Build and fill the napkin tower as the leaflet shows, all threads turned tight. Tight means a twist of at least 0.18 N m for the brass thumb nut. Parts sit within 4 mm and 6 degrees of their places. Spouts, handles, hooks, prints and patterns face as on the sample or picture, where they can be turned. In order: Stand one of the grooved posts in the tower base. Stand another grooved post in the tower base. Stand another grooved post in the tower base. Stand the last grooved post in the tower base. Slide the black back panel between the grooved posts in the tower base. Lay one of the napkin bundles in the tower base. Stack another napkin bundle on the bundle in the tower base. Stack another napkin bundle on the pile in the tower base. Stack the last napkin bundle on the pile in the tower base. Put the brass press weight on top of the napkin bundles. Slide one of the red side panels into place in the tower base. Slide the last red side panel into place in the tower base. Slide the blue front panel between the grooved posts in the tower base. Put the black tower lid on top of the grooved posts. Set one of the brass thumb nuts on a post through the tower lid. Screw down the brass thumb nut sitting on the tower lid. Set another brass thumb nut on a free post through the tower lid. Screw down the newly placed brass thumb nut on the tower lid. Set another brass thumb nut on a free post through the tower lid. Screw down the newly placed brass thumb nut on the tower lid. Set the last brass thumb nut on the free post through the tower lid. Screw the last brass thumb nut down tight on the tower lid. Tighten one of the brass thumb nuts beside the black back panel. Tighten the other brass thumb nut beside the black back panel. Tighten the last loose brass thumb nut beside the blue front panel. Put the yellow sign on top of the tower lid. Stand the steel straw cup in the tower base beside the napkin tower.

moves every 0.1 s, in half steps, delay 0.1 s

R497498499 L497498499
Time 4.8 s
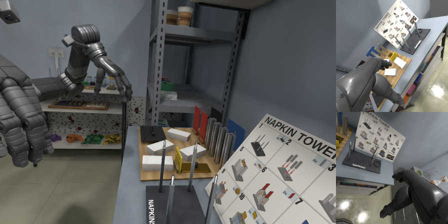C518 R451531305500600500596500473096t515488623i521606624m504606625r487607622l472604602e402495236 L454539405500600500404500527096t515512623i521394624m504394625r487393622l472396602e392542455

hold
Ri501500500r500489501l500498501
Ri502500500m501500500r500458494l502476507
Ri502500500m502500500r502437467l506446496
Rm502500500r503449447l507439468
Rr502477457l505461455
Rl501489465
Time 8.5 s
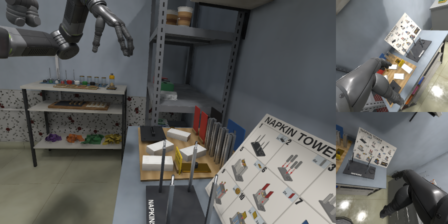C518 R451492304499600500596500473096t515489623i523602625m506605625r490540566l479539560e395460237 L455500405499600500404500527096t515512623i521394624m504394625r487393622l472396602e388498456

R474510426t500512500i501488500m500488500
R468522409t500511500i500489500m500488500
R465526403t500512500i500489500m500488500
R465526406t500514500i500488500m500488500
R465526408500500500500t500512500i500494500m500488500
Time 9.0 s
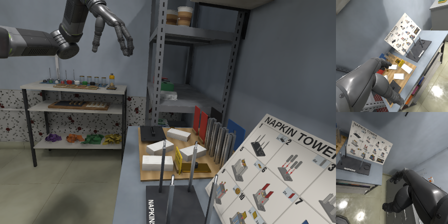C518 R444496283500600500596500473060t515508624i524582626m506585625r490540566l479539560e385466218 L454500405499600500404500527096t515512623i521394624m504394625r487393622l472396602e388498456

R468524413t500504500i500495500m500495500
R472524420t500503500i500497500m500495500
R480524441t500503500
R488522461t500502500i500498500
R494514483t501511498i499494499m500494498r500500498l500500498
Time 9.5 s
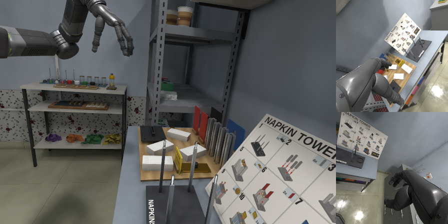C518 R437502265500600500596500473043t515517624i524575626m506575625r490540566l479539560e374474205 L454500405500600500404500527096t515512623i521394624m504394625r487393622l472396602e388499456

Rt500502500i500499500m500499500r500500499l500500499
Rt500499500i500502500m500501500
Rr500500501
Rl501500501
hold
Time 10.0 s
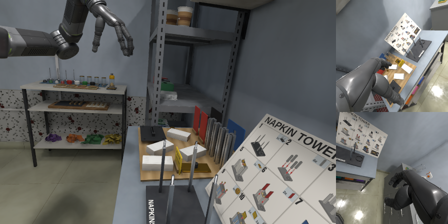C518 R436504263500600500596500473039t515520624i524574625m506574625r490540566l478539559e372475204 L454500405499600500404500527096t515512623i521394624m504394625r487393622l472396602e388499456

hold
R500498496
hold
hold
R498498496
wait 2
B501502502
B504507507
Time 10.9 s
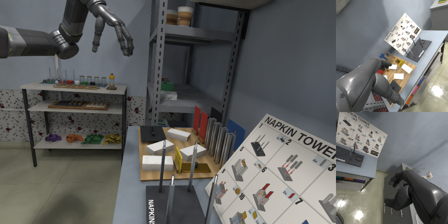C518 R436504263500600500596500473040t515519624i524575625m506574625r490540566l479539560e373475204 L454500405500600500404500527096t515512623i521394624m504394625r487393622l472396602e388499456

B508514514
B512521521
B516528528
B519535534
B523542541
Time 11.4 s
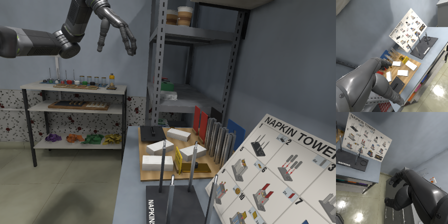C518 R447504275500600500598500479040t515519624i524575625m506574625r490540566l479539560e387475213 L456500418500600500402500521096t515512623i521394624m504394625r487393622l472396602e387499466

B525547546
B527551550
B529555553
B530558556
B531560560
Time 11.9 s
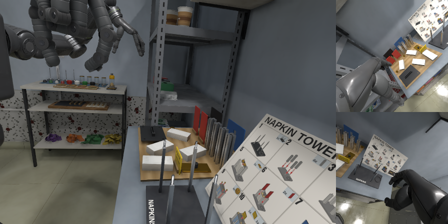C518 R477504323500600500600500499040t515519624i524575625m506574625r490540566l479539560e434475254 L457500465500600500400500501096t515512623i521394624m504394625r487393622l472396602e378499501

B532561560
B533562561
B532561559
B530559558
B529557555
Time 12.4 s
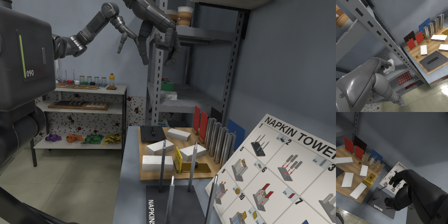C518 R499504383500600500598500522040t515519624i524575625m506574625r490540566l479539560e472475305 L447500517499600499402499478096t515512623i521394624m504394625r487393622l472396602e362499533

B528554553
L497496495502500499500 B526549548
B524543543
B521538538
B517532532
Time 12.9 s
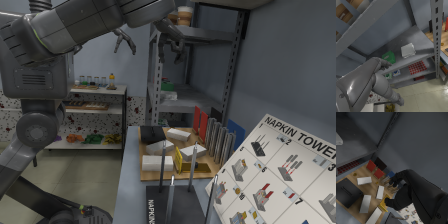C518 R505504430500600500592500538040t515519624i524575625m506574625r490540566l479539560e490475343 L431500553500600500408500462096t515512623i521394624m504394625r487393622l472396602e347499551

B514526526
B510518518
B506511511
hold
hold
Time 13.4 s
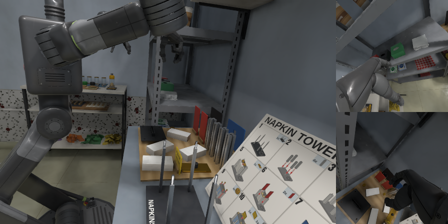C518 R505504455500600499588500547040t515519624i524575625m506574625r490540566l479539560e498475366 L420500570500600500412500453096t515512623i521394624m504394625r487393622l472396602e337498561

hold
hold
hold
hold
hold
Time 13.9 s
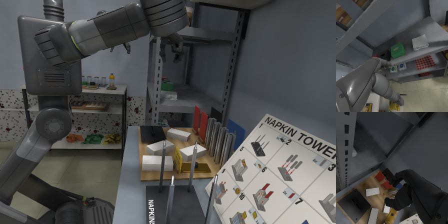C518 R505504454500600500589500546040t515519624i524575625m506574625r490540566l479539560e498475367 L420500570500600500411500454096t515512623i521394624m504394625r487393622l472396602e337499561

hold
hold
hold
R498500501501500502500
R491504504505500506500
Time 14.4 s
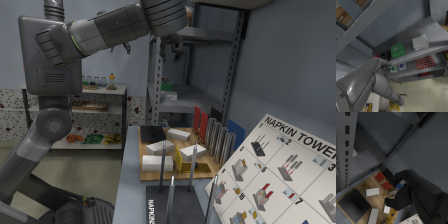C518 R505504454500600500589500546040t515519624i524575625m506574625r490540566l479539560e498475367 L420500570500600500411500454096t515512623i521394624m504394625r487393622l472396602e337499561

R484508508512500514500
R477510512516502523500e499508489
R468510516520504530500e500510487 L501498497
R459508520526506539500e501518484
R449506523530508548500e501524479
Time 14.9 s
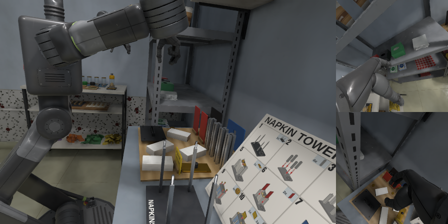C518 R498506458482598512588511545040t515519624i524575625m506574625r490540566l479539560e499478364 L420500570500600500411500454096t515512623i521394624m504394625r487393622l472396602e337499561

R444498526535510556500e499526476
R437488527537514566500e497526477
R436474528539518574500e497530470
R438456524539522583500e495532467
R445440520540528594500e492534466
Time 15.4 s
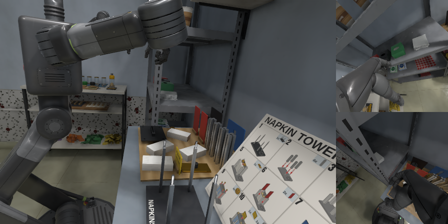C518 R482503466443571541581540544040t515519624i524575625m506574625r490540566l479539560e498483359 L420500570500600500411500454096t515512623i521394624m504394625r487393622l472396602e337499561

R461422517540532603500e489536461
R481408512537534611500e489536463
R505398502534536619500e484534459
R534394492534538628500e480534461
R564400481533538633500e479534457
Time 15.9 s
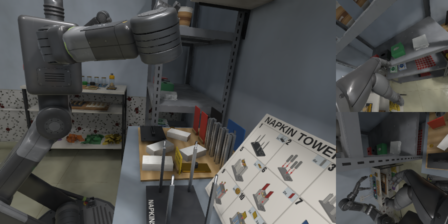C518 R474476471436477574526584548040t515519624i524575625m506574625r490540566l479539560e495493348 L420500570500600500411500454096t515512623i521394624m504394625r487393622l472396602e337499561

R596410468531538639500
R621430456530538641500
R636456441531536643500
R645484428532536645500
R648512416533538644500
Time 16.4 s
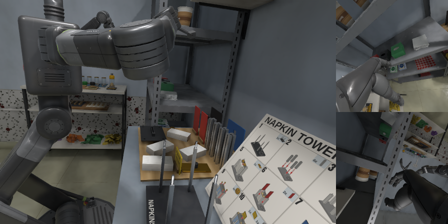C518 R505457461530432567453550573040t515519624i524575625m506574625r490540566l479539560e487500336 L420500570500600500411500453096t515512623i521394624m504394625r487393622l472396602e337499561

R638540405536540641500
R619564398540540634500
R597582394541542627500
R573594390541544623500
R547602392539548615500
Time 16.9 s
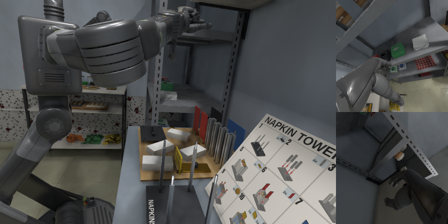C518 R539474434596502528474466590040t515519624i524575625m506574625r490540566l479539560e476501325 L420500570500600500411500454096t515512623i521394624m504394625r487393622l472396602e337499561

R520602396538548604500
R499600403535550599500
R480594410531550590500
R465588417527550582500
R456578424523548573500
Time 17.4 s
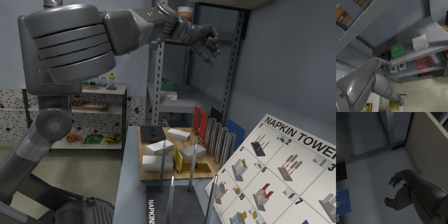C518 R539502407566575504552450569040t515519624i524575625m506574625r490540566l479539560e465499318 L420500570500600500411500454096t515512623i521394624m504394625r487393622l472396602e337499561

R448568432517546565500
R444560441513544558500
R446548449510540551500
R450538458508534543500
R456528466503528534500e479486493
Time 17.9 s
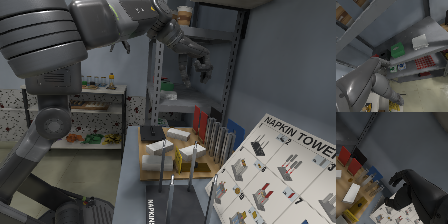C518 R523519391520598500592482534040t515519624i524575625m506574625r490540566l479539560e458497314 L420500569500600500411500454096t515512623i521394624m504394625r487393622l472396602e337499561

R464522473503522528500e487490495
R472516480501516520500e490494498
R483508488500512513500
R492504493
hold
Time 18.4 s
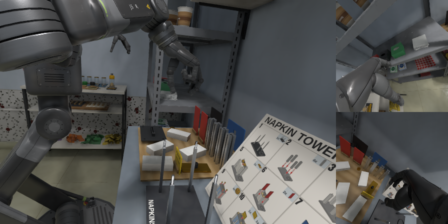C518 R515524385501600500598499519040t515519624i524575625m506574625r490540566l479539560e455496313 L420500569500600500411500453096t515512623i521394624m504394625r487393622l472396602e337499561

R503500501
hold
hold
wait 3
R502500504
hold
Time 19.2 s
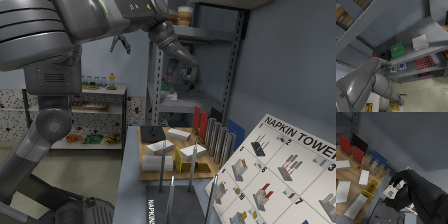C518 R514524385500600500598500518040t515519624i524575625m506574625r490540566l479539560e455496313 L420500569500600500411500454096t515512623i521394624m504394625r487393622l472396602e337499561

hold
R503500501
hold
Rt500501500i500499500m500499500
R513494503t500505500i500498500r500500499l500500499
R528492506t500501500i500499500r500500499l499500500
R552510510r500501500l500499500
